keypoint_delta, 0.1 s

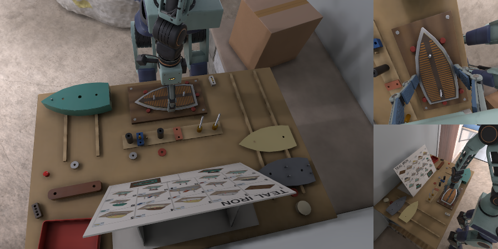R -12 708 479, -1 100 0, -19 0 98, 101. Base. Camera 747, 7 89 46, 100 -7 0

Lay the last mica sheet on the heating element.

R500491500 B500500500
